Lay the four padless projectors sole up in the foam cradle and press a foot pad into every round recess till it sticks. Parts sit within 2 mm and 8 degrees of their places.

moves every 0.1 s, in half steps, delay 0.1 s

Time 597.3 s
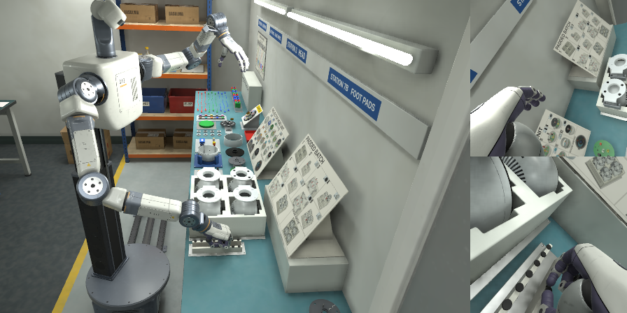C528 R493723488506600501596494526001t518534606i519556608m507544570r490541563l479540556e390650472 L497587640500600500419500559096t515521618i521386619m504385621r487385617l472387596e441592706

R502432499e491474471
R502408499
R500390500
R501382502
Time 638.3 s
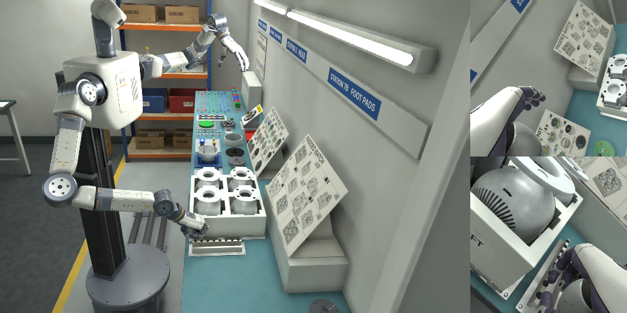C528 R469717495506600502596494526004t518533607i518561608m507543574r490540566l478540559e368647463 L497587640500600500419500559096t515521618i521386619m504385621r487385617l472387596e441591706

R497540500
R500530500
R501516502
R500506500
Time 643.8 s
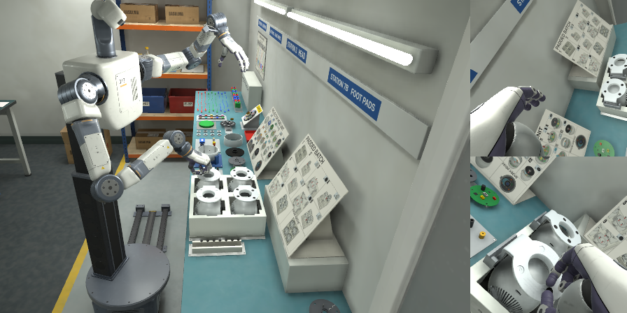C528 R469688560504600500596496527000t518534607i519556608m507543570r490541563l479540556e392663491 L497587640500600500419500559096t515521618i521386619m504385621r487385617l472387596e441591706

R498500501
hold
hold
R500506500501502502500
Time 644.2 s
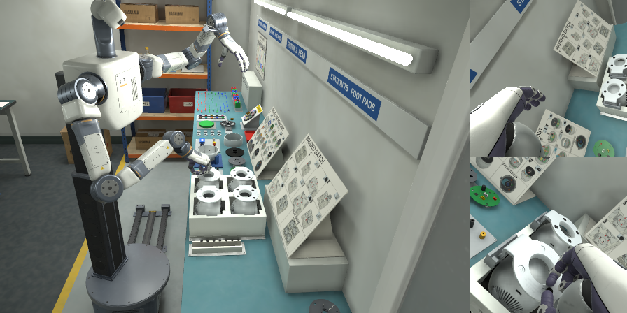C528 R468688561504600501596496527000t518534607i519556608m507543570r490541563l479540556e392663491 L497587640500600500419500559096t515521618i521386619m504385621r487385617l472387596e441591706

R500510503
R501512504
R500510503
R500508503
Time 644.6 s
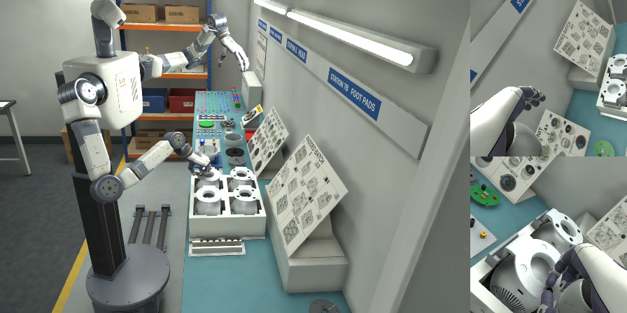C528 R468689561504600501597496526000t518534607i519556608m507543570r490541563l479540556e392663492 L497587640500600500419500559096t515521618i521386619m504385621r487385617l472387596e441591706

R500504500
hold
hold
hold
hold
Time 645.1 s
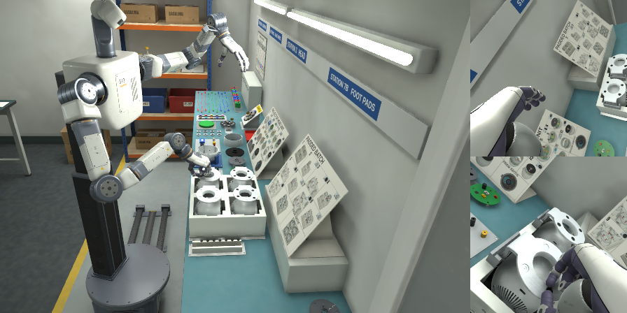C528 R468690561504600501597496526000t518534607i519556608m507543570r490541563l479540556e391663492 L497587640500600500419500559096t515521618i521386619m504385621r487385617l472387596e441591706

Rt500501500i500499500
Rt500499500i500501500
Rt500496500i500503500
hold
Rt500499500i499504500m500500502r500500501l500500501
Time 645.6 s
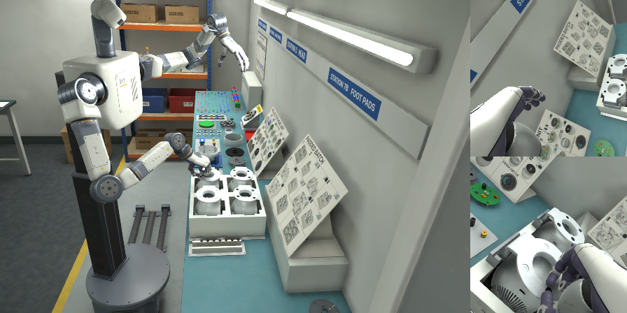C528 R468690561504600501597496526002t518533606i519557608m507543570r490541563l479540556e391663492 L497587640500600500419500559096t515521618i521386619m504385621r487385617l472387596e441591706

Rt500502500m500500503r500500502l500500502
hold
Rm499500502r500500502l500500502
R500496500r500499501
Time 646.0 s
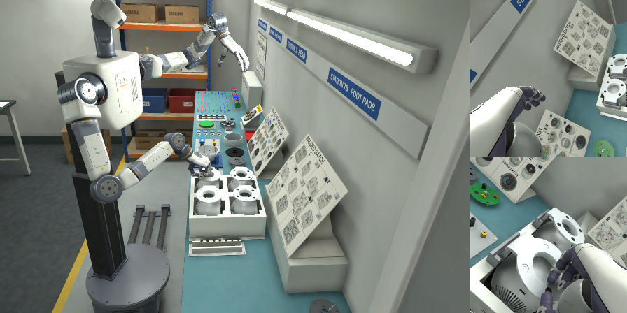C528 R468690561504600501597496526004t518533607i518561608m507543573r490541565l479540558e391663492 L497587640500600500419500559096t515521618i521386619m504385621r487385617l472387596e441591706

R497490500r500499501
R492484496499500506500
R486482493497500513500m500501501
R484484490496500514500
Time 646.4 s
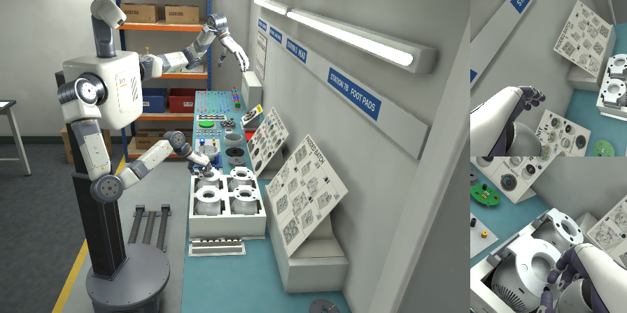C528 R467688561501600501597498526004t518533606i518561608m506543574r490540566l479539559e392663492 L497587640500600500419500559096t515521618i521386619m504385621r487385617l472387596e441591706

R484488493496498511500
hold
R496496498
hold
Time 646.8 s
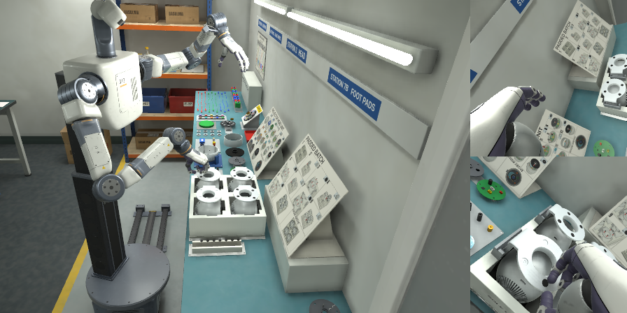C528 R465686559495600499596505527004t518533606i518561608m506544574r490540566l479539559e394662491 L497587640500600500419500559096t515521618i521386619m504385621r487385617l472387596e441591706

hold
hold
R502514499498502501500
R502528499
R500530500
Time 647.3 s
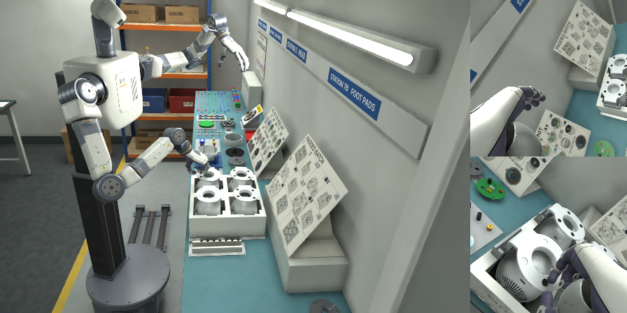C528 R465687559495600498596505526004t518533606i518561608m506544574r490540566l479539559e394662492 L497587640500600500419500559096t515521618i521386619m504385621r487385617l472387596e441591706

R500522500
hold
hold
R500506500i500502501
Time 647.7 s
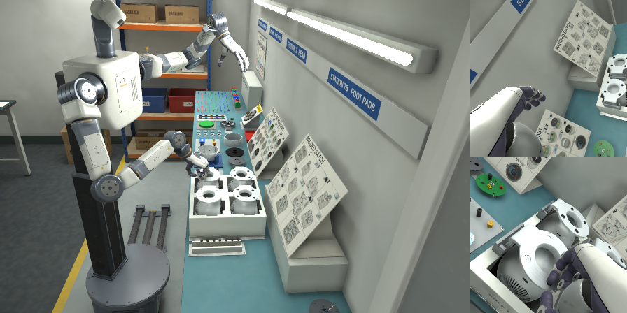C528 R465690559495600498597505526003t518533606i518560607m506544574r490540566l479539559e392663492 L497587640500600500419500559096t515521618i521386619m504385621r487385617l472387596e441591706

hold
hold
Ri499503502
R500492500
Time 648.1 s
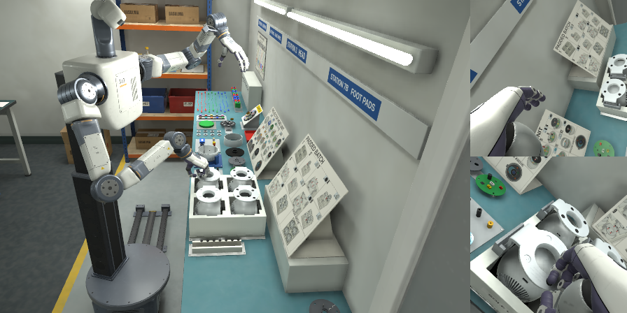C528 R465691559495600499597505526003t518533606i519559606m506544574r490540566l479539559e392663492 L497587640500600500419500559096t515521618i521386619m504385621r487385617l472387596e441591706

R499470498i499504502
R503458479500500500500i499503502
R509464441502500499500i500499500
R513478406502500496500
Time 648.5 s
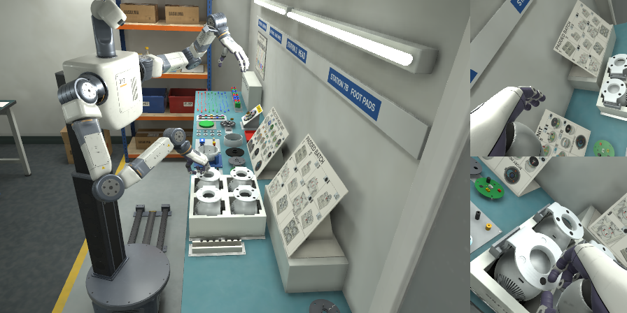C528 R465685557495600498597505526005t518533606i518563609m506544575r490540566l479540559e393662491 L497587640500600500419500559096t515521618i521386619m504385621r487385617l472387596e441592706

R515490389501500494500
R517496385502500493500i500499499e457458419
R517498385
R517498385502500496500
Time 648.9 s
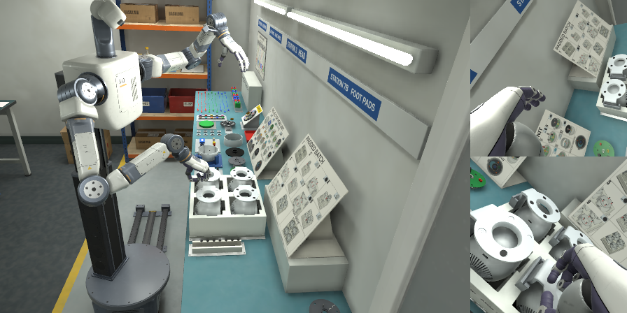C528 R468683536499600500597501526004t518533606i518561608m506544574r490540566l479540559e387656477 L497587640500600500419500559096t515521618i521386619m504385621r487385617l472387596e441592706

R517500385501500494500
R515500386502500493500
R514500385502500493500
R515512389502500493500
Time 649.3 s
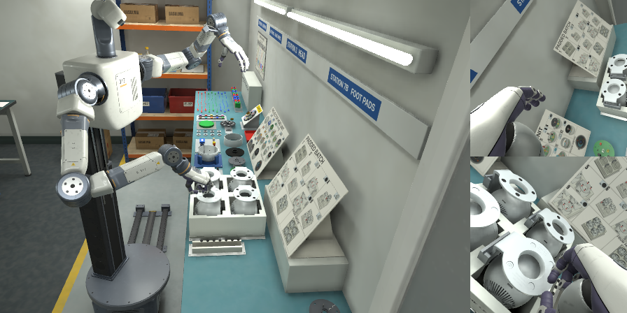C528 R471683514502600501597498526004t518533606i518561608m506544574r490540566l479540559e379647465 L497587640500600499419500559096t515521618i521386619m504385621r487385617l472387596e441592706

R514536398
R512566423502500496500
R507592455
R503608479
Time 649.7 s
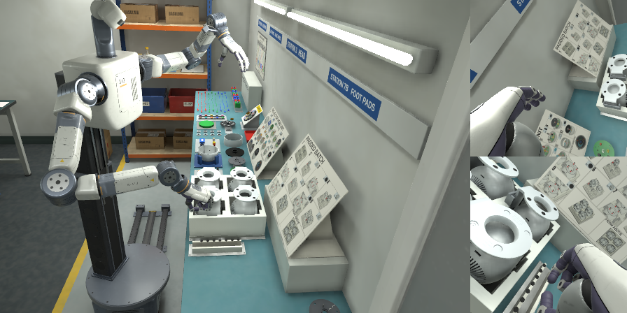C528 R474691497505600502596494526004t518533606i518561608m506544574r490540566l479540559e372641459 L497587640500600500419500559096t515521618i521386619m504385621r487385617l472387596e441592706

R501616494
R500604500
R498588501
R500558500
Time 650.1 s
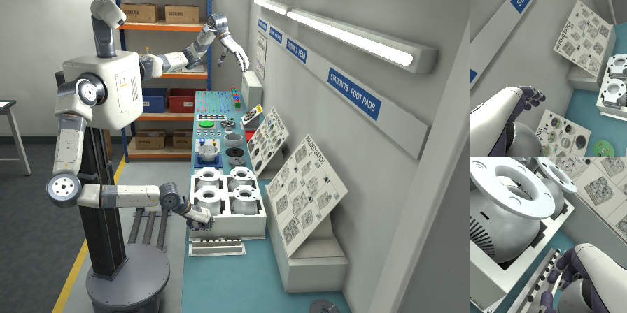C528 R474710495505600502596494526004t518533606i518561608m506544574r490540566l479540559e372647464 L497587640500600500419500559096t515521618i521386619m504385621r487385617l472387596e441592706

R500530500
hold
hold
hold
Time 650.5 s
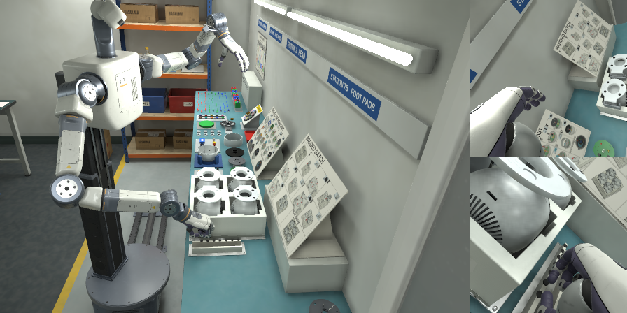C528 R474718495506600502596494526004t518533606i518561608m506544574r490540566l479540559e372649466 L497587640500600500419500559096t515521618i521386619m504385621r487385617l472387596e441591706

R498516501
R498532501
R498540501
R500530500497500500500
R500518500
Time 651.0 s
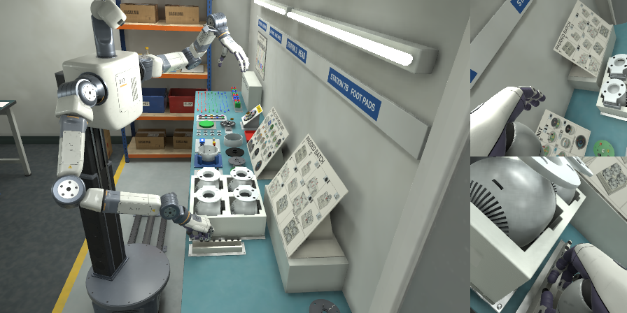C528 R474721496506600502596494526004t518533606i518561608m506544574r490540566l479540559e373651468 L497587640500600500419500559096t515521618i521386619m504385621r487385617l472387596e441592706

hold
hold
Rt500499501
hold
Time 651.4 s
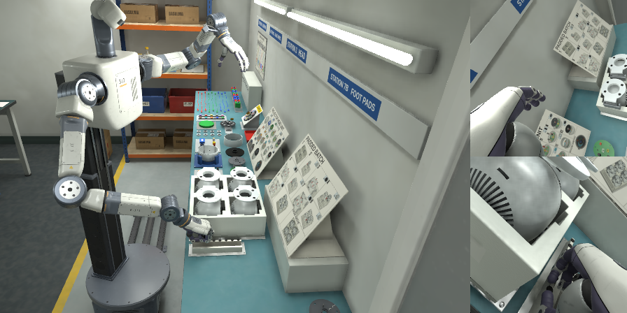C528 R474724496506600501596494526004t518534606i518561608m506544574r490540566l479540559e373652468 L497587640500600500419500559096t515521618i521386619m504385621r487385617l472387596e441591706

Rt500503501i501495500
Rt500504501
Ri501495500
Rt500500501i500499500
Rt500499500i500498499m500500499r500500499
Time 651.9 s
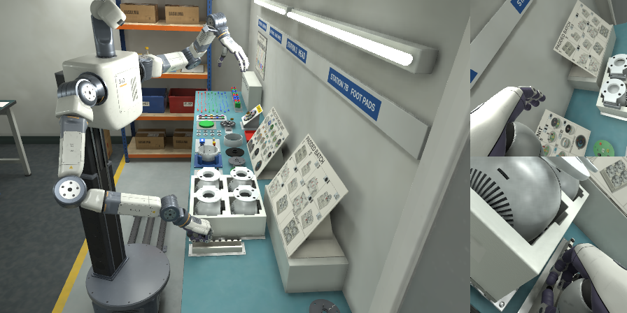C528 R474724496506600501596494526000t518536606i519558609m506544574r490540566l479540559e373652468 L497587640500600500419500559096t515521618i521386619m504385621r487385617l472387596e441592706

Rt500499499m500500498r500500498l500500499
Ri500497499m500500497l500500498
Rm500500497r499501498
hold
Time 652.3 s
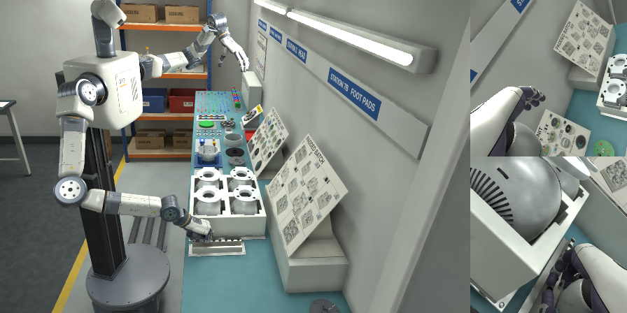C528 R474724496506600501596494526000t517535605i518557608m506544572r491540564l478540558e373652468 L497587640500600500419500559096t515521618i521386619m504385621r487385617l472387596e441592706

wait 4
R499500498
hold
hold
R499498498t500501500r500500499l501500499
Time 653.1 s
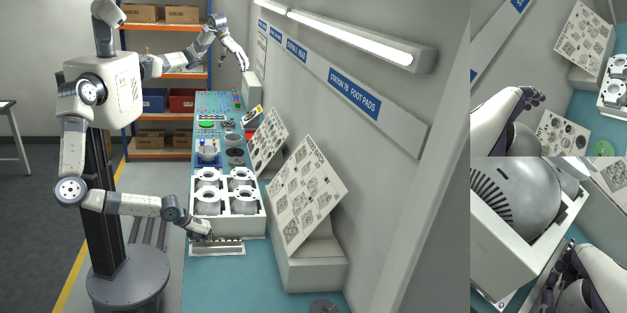C528 R475724496506600501596494526000t517535605i518557608m506544571r490541563l478540557e373652469 L497587640500600500419500559096t515521618i521386619m504385621r487385617l472387596e441592706

hold
R499496498
R500494500t500502500
R500492500
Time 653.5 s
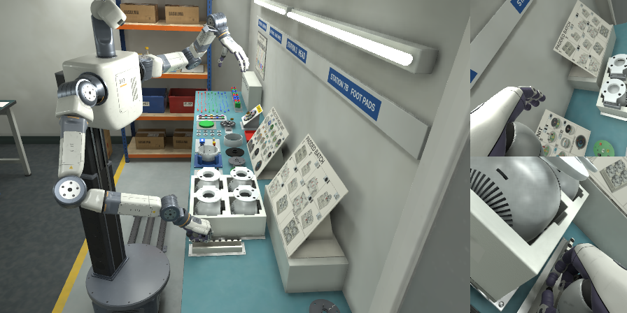C528 R474724495506600501596494526000t517535606i518556608m506544571r490541562l479540556e373652468 L497587640500600500419500559096t515521618i521386619m504385621r487385617l472387596e441592706

R500492500
R500482500
R500462500
R500436500
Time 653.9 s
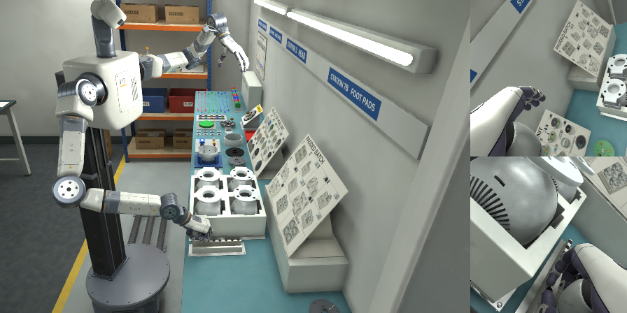C528 R474721495506600501596494526000t517535607i518556608m506544571r490541562l479540556e372651468 L497587640500600500419500559096t515521618i521386619m504385621r487385617l472387596e441592706

R500412500
R500396500
R501388502
R502390512
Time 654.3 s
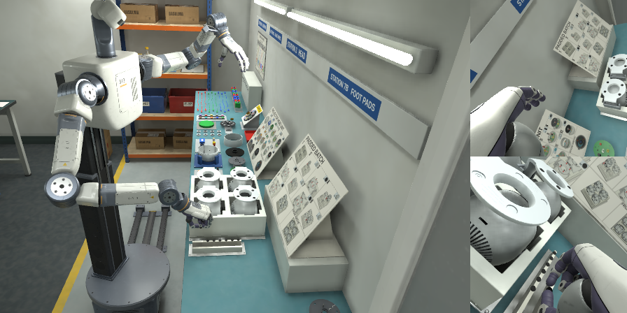C528 R474704495506600501596494526000t517535607i518556608m506544571r490541562l479540556e371646463 L497587640500600500419500559096t515521618i521386619m504385621r487385617l472387596e441592706

R503392526
R506412552
R512440581
R514470602501498502500
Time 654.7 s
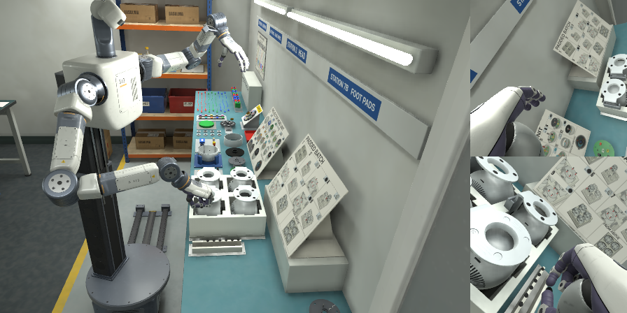C528 R475685502506600501596494526000t517535607i518556608m506544571r490541562l479540556e373642459 L497587640500600500419500559096t515521618i521386619m504385621r487385617l472387596e441592706

R515488612
R514498615501500502500e559542555
R514500615
R514500615
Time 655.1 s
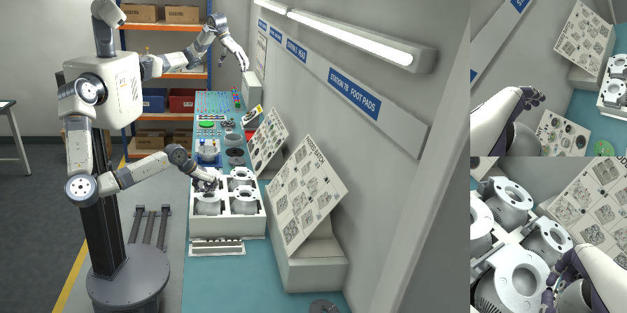C528 R478683523505600501596495526000t517535607i518556608m506544571r490541562l479540556e383649468 L497587640500600500419500559096t515521618i521386619m504385621r487385617l472387596e441592706

R514500615498500501500
R514500615
R514500615
R514500615
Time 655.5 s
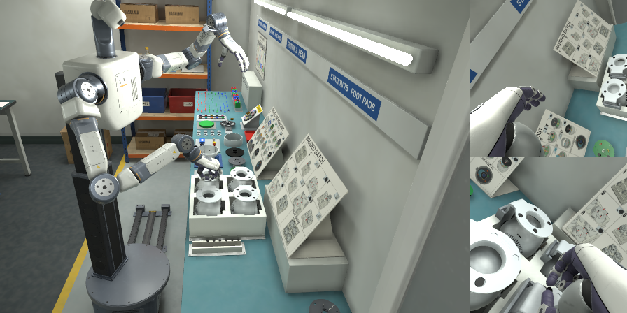C528 R480683545505600501596495526000t517535607i518556608m506544571r490541562l479540556e394657482 L497587640500600500419500559096t515521618i521386619m504385621r487385617l472387596e441592706

R513500614501500502500
R512504606
R511512592
R509522568
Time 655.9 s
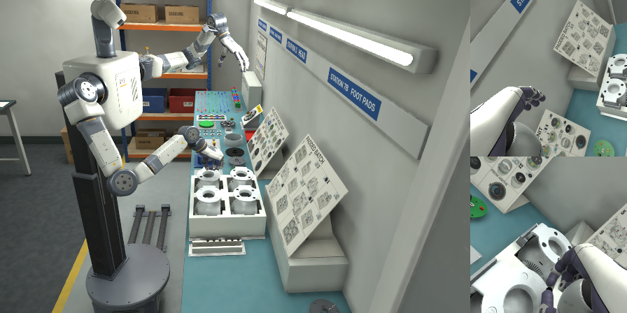C528 R483683566504600501596496526000t517535607i518556608m506544571r490541562l479540556e404661498 L497587640500600500419500559096t515521618i521386619m504385621r487385617l472387596e441592706

R504532536
R500530510
R498518501
R499506498
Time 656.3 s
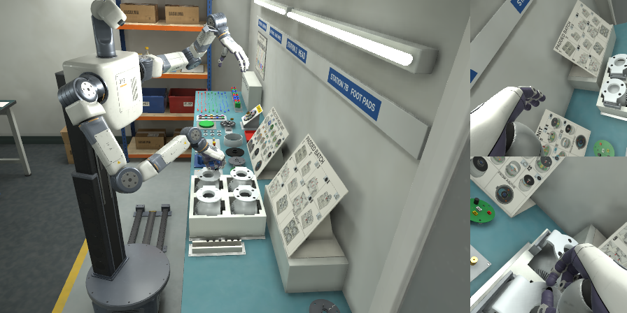C528 R484688573504600501596496526000t517535607i518556608m506544571r490541562l479540556e405663506 L497587640500600500419500559096t515521618i521386619m504385621r487385617l472387596e441592706

hold
hold
R501506502
R501510502
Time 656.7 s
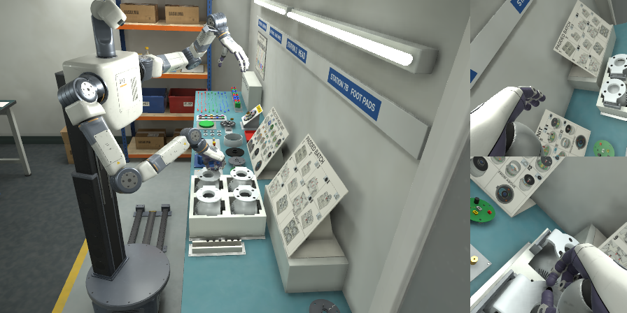C528 R484689573504600501596496526000t517535607i518556608m506544571r490541562l479540556e405663506 L497587640500600500419500559096t515521618i521386619m504385621r487385617l472387596e441592706

R501510502
hold
hold
hold
Rt500501499i500499500
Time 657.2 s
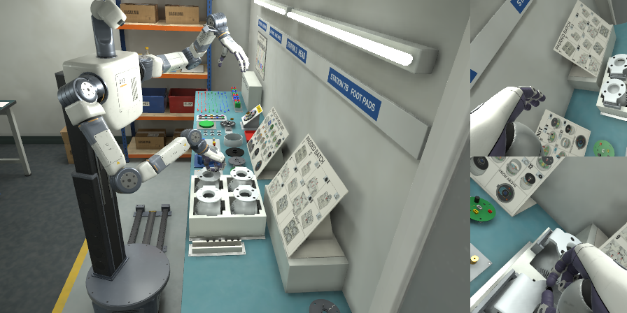C528 R484690573504600501596496526000t517535607i518556608m506544571r490541562l479540556e404663506 L497587640500600500419500559096t515521618i521386619m504385621r487385617l472387596e441592706

Rt500499500i500499500
Rt500498500i500502500
Rt500496501i500503499
Rt500498500i499505500m500500501r500500501l500500501
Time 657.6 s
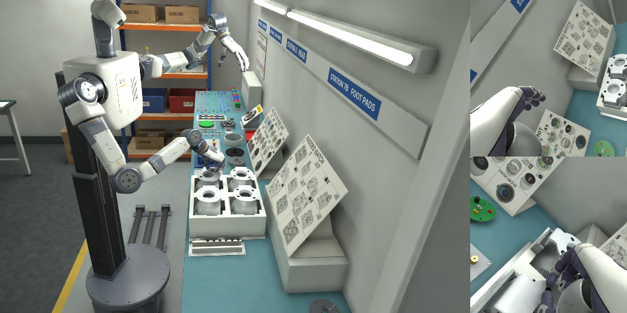C528 R484690573504600501596496526002t517534606i519557608m506544571r490541562l479540556e404663506 L497587640500600500419500559096t515521618i521386619m504385621r487385617l472387596e441592706

Rt501500500m500500502r500500502l500500502
Rt500501500
Rt500501500m500500502r500500502l500500502
R500498500m500500502r500500502
R500494500
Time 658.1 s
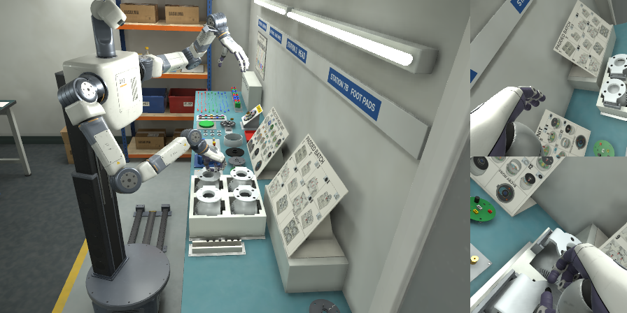C528 R484690573504600501596496526005t518533607i518561608m506544573r490541564l478540558e404663506 L497587640500600500419500559096t515521618i521386619m504385621r487385617l472387596e441592706

R496488498497500503500
R491482495496500508500e515490496
R484482493495500512500
R484486493496500514500
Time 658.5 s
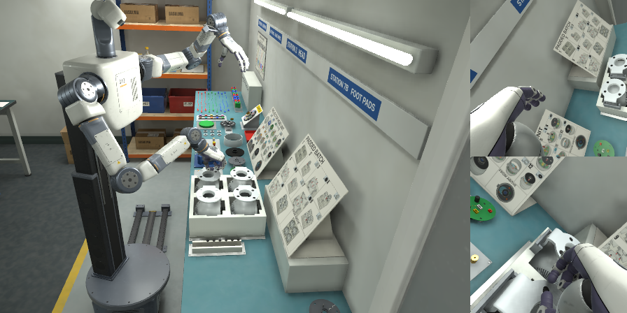C528 R483688573502600500597498526004t518533607i518561608m506544574r490541566l478540559e405662506 L497587640500600500419500559096t515521618i521386619m504385621r487385617l472387596e441592706

R488492495498500510500
R495496497499500506500
hold
hold
